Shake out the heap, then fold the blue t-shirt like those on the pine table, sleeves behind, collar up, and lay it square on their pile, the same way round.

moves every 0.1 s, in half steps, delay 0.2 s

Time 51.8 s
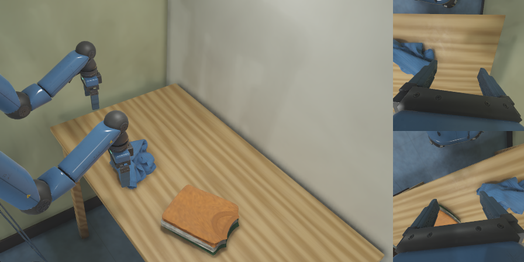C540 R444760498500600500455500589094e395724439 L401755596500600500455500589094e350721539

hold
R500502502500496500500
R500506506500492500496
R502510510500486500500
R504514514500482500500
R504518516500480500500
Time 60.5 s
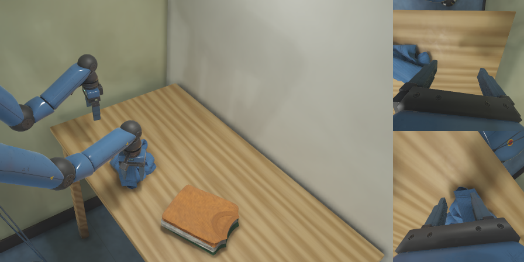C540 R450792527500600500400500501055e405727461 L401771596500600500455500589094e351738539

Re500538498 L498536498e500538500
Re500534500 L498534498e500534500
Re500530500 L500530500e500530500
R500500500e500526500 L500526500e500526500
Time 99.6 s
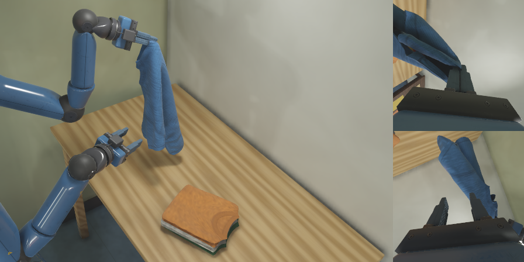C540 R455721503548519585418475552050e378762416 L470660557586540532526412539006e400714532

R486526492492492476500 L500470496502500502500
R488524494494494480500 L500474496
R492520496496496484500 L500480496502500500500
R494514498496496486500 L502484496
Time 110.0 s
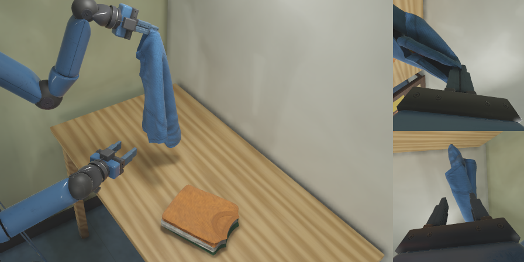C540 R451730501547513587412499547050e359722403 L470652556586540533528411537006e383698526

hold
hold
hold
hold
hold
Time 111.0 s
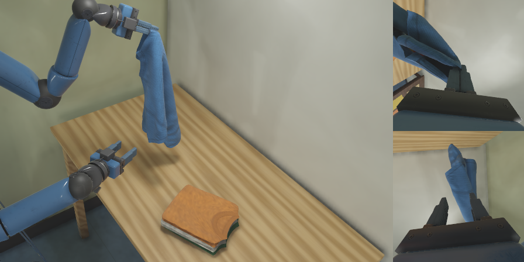C540 R451729501547513587412499547050e359721403 L471652556584542534527413541006e384697525

L504504502484488500500
L504504502482486500500
L504506502480484500500
L506508502480484502500
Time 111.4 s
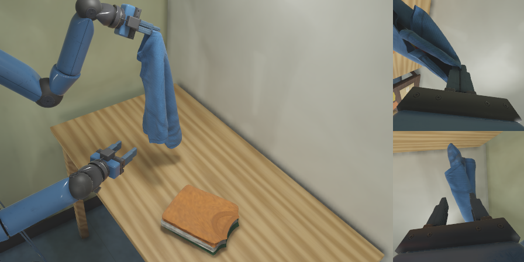C540 R451730501547513587412499547050e359721403 L472653556581546536523418553006e386695525

L508508502478484502500
L506506504476482500500
L506508504476480500500
L506508502476480502500
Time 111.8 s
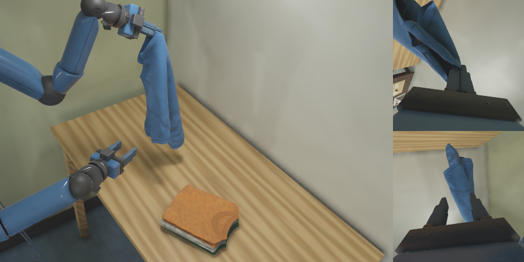C540 R451729501547513587412499547050e359721403 L473655557576553538516429568006e389692525

L506508502474480502500
L508510502474480500500
L508508502474480500500
L506508502472480502500
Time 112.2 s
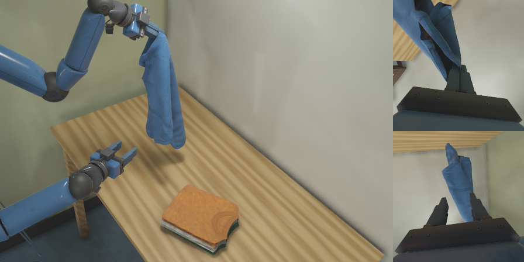C540 R451729501547513587412499547050e359721403 L475657558570560538504443582006e392688525

L508508502472480502500
L508510502474478502500
L508508502474478500500
L506508500474480500500
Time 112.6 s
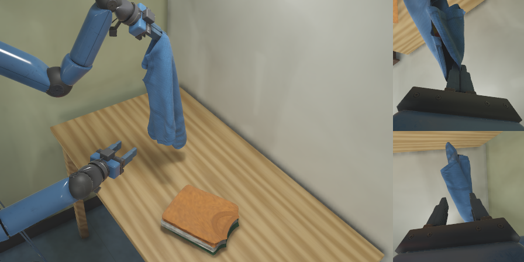C540 R451730501547513587412499547050e359721403 L477660558564569535490462592006e395684526

L506508500474482500500
L506508500474482500500
L508508500476480502500
L508506500476482502500
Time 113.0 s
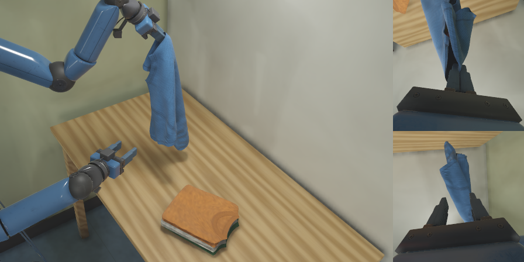C540 R451729501547513587412499547050e359721403 L479662559559575530476481595006e397680528

L506508500476484500500
L506506500478484500500
L506504500480484500500
L506504500482486500500
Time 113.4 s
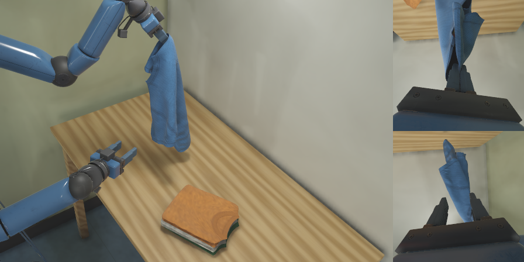C540 R451730501547513587412499547050e359721403 L480664559554581524462498593006e399677530

L504504500484488500500
L504504500486488500500
L504504500486490500500
L502502500488492500500
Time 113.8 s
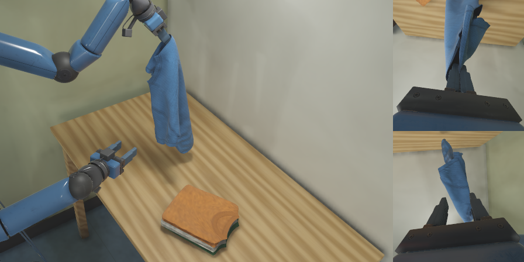C540 R451729501547513587412499547050e359721403 L482665559552583519453510587006e399675532

L502502500492494500500
L500500498496496500500
hold
L500498500
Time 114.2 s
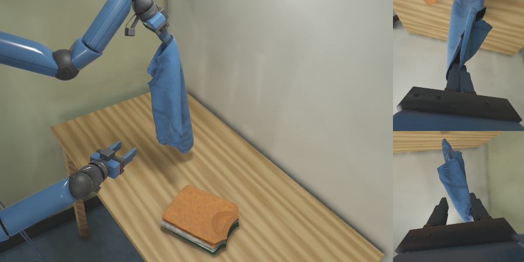C540 R451730501547513587412499547050e359721403 L482666559551585515448517584006e400674533

L500498500
hold
hold
hold
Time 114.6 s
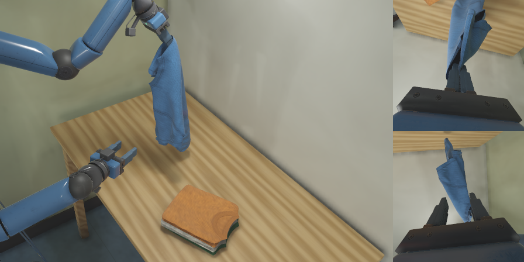C540 R451729501547513587412499547050e359721403 L482666559551585515447517583006e400673533

hold
hold
hold
hold
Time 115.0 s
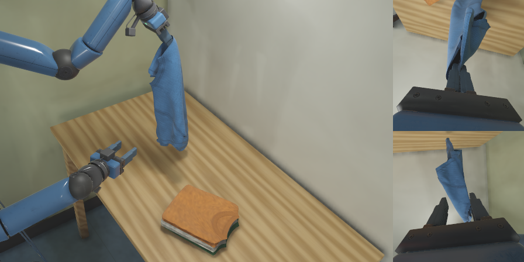C540 R451729501547513587412499547050e359721403 L482666559551585515447517583006e400673533

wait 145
R496500506498502500500 L498498498502498502500
R494500512498506500497 L498498498506496502500
R494500516500512500500 L498498496510496502500
R492498520500514500500 L496498496512494502500
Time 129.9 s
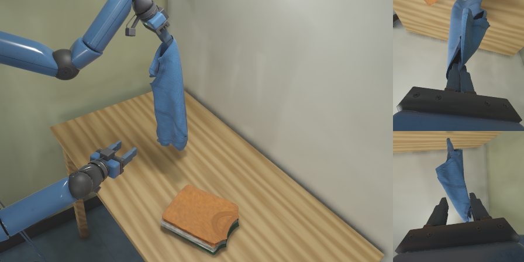C540 R451730502548514587412500548050e359721402 L482666559550585517446515583006e400673532

R492496522500512500500 L496496494512494502500
R492496520500512500500 L498496494510494502500
R492498520498512500500 L498498496510494502500
R492498520498510500500 L496498496510496502500
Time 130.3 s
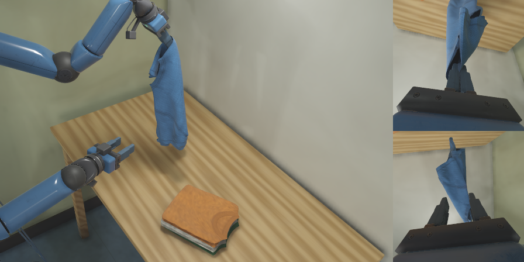C540 R449729506556514582417500556047e361721400 L482665558548584526443507582006e401674528

R494498520500510500500 L496498496510496504500
R494498518500512500496 L498496496510494504500
R492498520500514502500 L498496494512494502500
R492496522500516502500 L496496494514494502500
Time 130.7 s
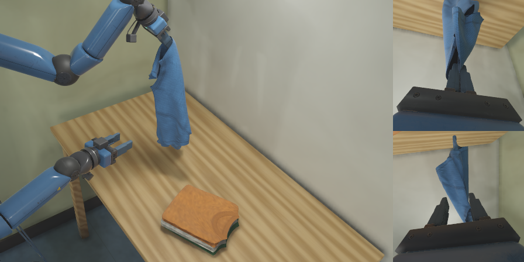C540 R448729511562515577422500563043e364722401 L481665557544583534440500580006e402674525

R494496524498518500500 L496496492514492504500
R494496524498518500500 L496496492514492504500
R494496524500518500500 L496496494514492504500
R496496522500518500497 L494496494514494504500
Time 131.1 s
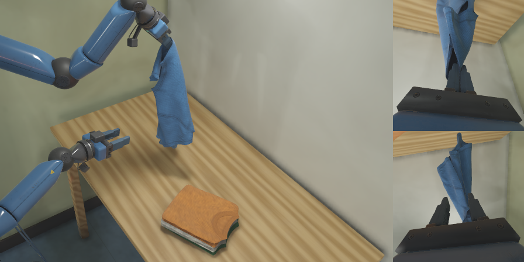C540 R446729516571516568431501572043e369722405 L481664555540580544436490576006e402674520

R498496522500518500500 L494494490512494504500
R498496524500520500500 L496494490512492506500
R500496524500520502500 L496494490514492506500
R502496524500520502500 L496492488514494506500
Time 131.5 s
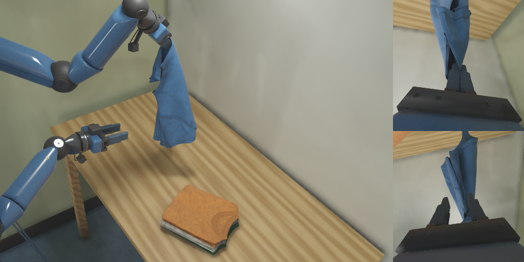C540 R445728521580516557442500581040e372723413 L480664554535577554432481571006e403674516

R504496524498520500500 L494494488514494506500
R504496524498520500500 L494492488514494504500
R504496522500520502500 L496492490514494504500
R506496520500518502497 L496494490512494506500
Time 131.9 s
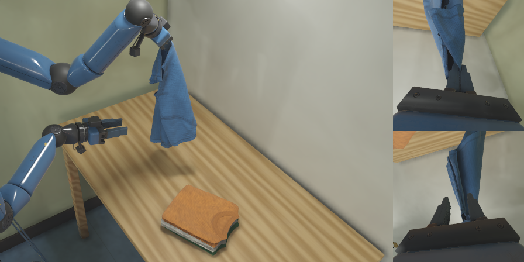C540 R446727526588516544455501589040e375722425 L479662551528572563430470565006e403674511

R506496518500516500500 L496494490510494504500
R504496516500514500500 L496494490510494504500
R502496514500512502500 L496494492508496504500
R502496510500510500500 L498494494506498502500
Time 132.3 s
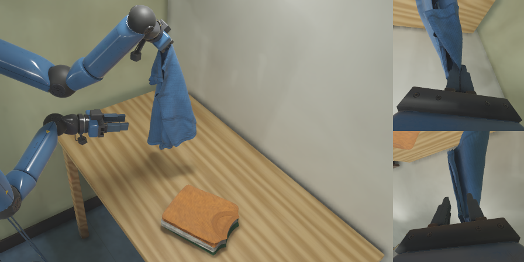C540 R447726531593517532468500595037e376720435 L478661549523567571428462559006e404673507

R502498506500506500500 L498498496504498502500
hold
hold
hold
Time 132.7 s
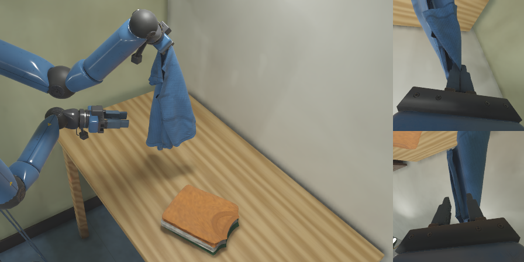C540 R447726533595517526474500596037e377718439 L478661548519565574428458556006e404673506

hold
L500498500
hold
hold
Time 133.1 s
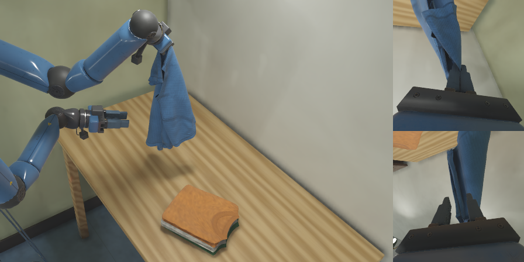C540 R447726533595517526474500596037e377718439 L478661548520565574428458556006e404672506

hold
hold
hold
hold
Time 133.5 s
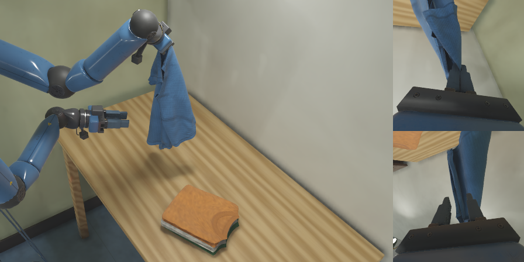C540 R447726533595517526474500596037e377718439 L478661548520565574428458556006e404672506

hold
hold
hold
hold
hold
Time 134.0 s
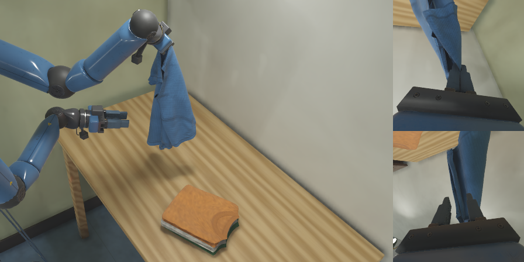C540 R447726533595517526474500596037e377718439 L478661548520565574428458556006e404672506

hold
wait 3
R510502496
R524502490500500498500
R534504484500500496500
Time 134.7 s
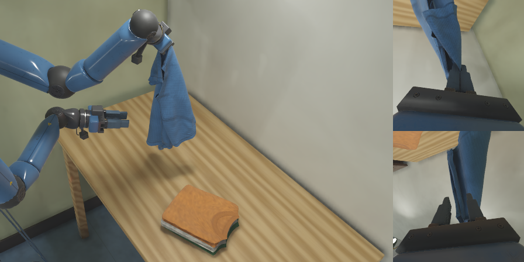C540 R448726533595517526473500596037e377718439 L478661548520565574428458556006e404672506

R540506481500500494500
R544506481502500494500
R546506481502500496500
R546506483500500496500
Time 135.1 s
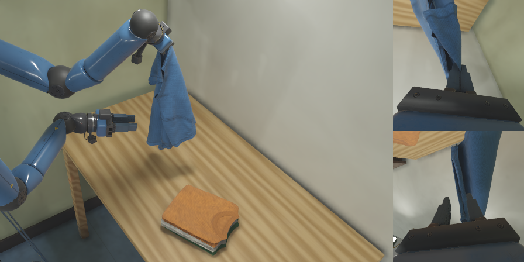C540 R457727529596513526474500596037e379719437 L478661548520565574428458556006e404672506

R546504487502500494500
R542502491502500494500
R536502494500500496500
R532500500500500496500
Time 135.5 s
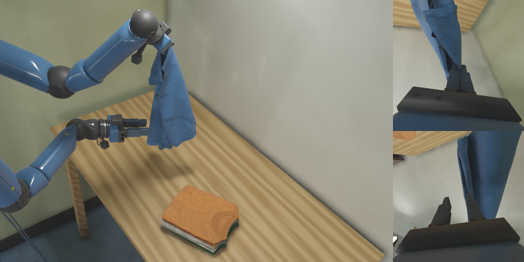C540 R467728526596510526474500596037e382719436 L478661548520565574428458556006e404672506

R528500504502500496500
R526498504502500496500
R524500504
R522498506500500498500
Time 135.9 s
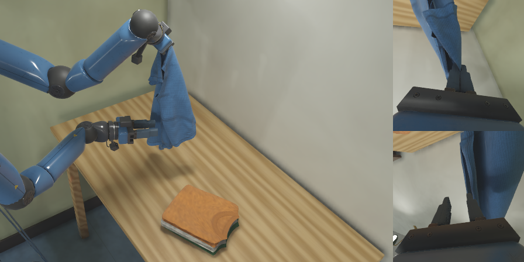C540 R474728527596507526474500596037e384718439 L478661548520565574428458556006e404672506

R518498506
R514500508
R510498512
R506498516
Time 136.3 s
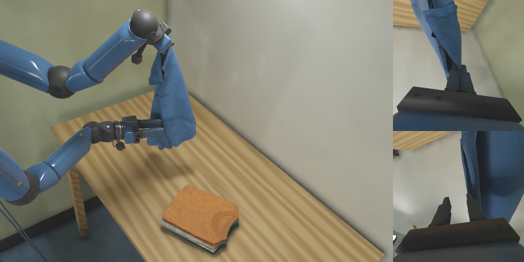C540 R478728528596506526474501596037e387716442 L478661548520565574428458556006e404672506

R504500518
R502500518
R500498514
R500500508
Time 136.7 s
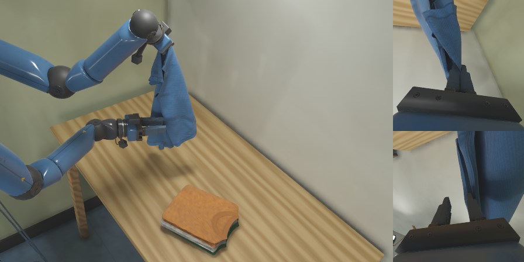C540 R480728532596506526474501596037e388715445 L478661548520565574428458556006e404672506

hold
hold
hold
hold
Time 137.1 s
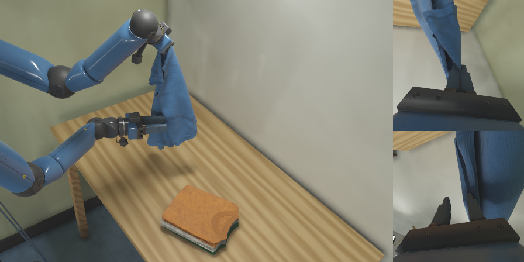C540 R480728533596506526474501596037e389714446 L478661548520565574428458556006e404672506

R500500504
R504500510
R508498512
R510498510
R514500510
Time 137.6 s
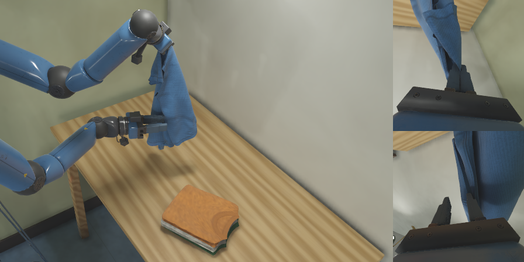C540 R481728535596506526474501596037e389713448 L478661548520565574428458556006e404672506

R518498508
R520500506
R522498506
R522500506
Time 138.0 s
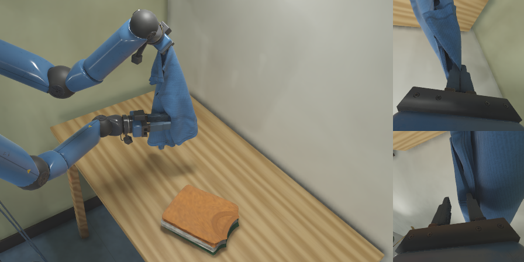C540 R484728537596506526474501596037e392711451 L478661548520565574428458556006e404672506

R522500506
R518498504
R514500502
R508498502
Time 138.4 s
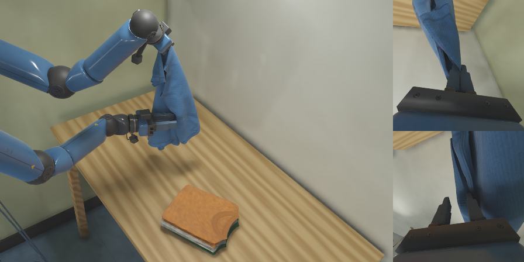C540 R489728538596506526474501596037e395709454 L478661548520565574428458556006e404672506

hold
hold
hold
hold
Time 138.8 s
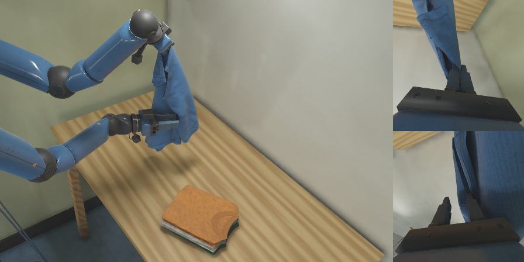C540 R490728539596506526474501596037e396708455 L478661548520565574428458556006e404672506

hold
hold
hold
hold
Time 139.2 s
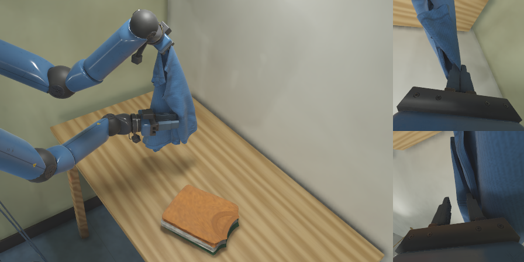C540 R490728539596506526474501596037e396708455 L478661548520565574428458556006e404672506

hold
hold
hold
hold
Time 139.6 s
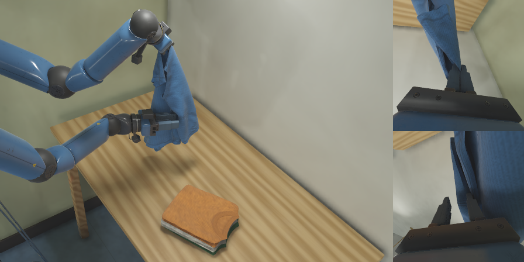C540 R490728539596506526474501596037e396708455 L478661548520565574428458556006e404672506

hold
hold
R488500496
R476502492
R468504488500498502500
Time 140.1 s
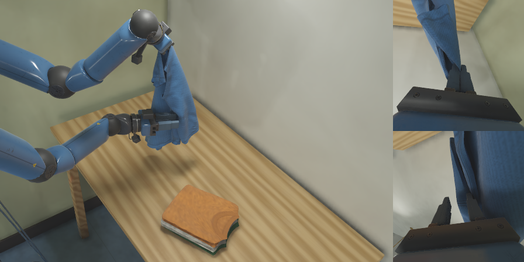C540 R490728539596506526474501596037e395709454 L478661548520565574428458556006e404672506

R462504485
R458506483500496504500
R454508483498496504500
R454510483498496504500
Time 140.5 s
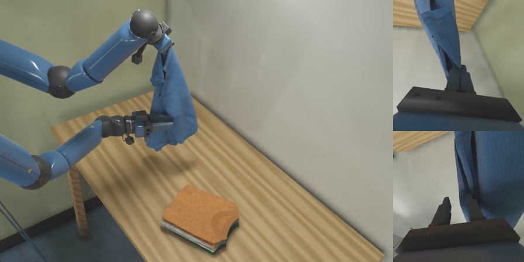C540 R483729536596507528472500596037e390713448 L478661548520565574428458556006e404672506

R456510485498496506500
R462510485498494506500
R466512486498494506503
R470516488498494506500
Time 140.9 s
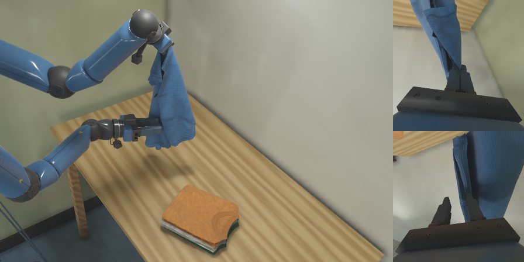C540 R473732532594512531469501595037e384717440 L478661548520565574428458556006e404672506

R474520490496492508504
R476526490494490510500
R476530488494488510500
R476534488494486512500
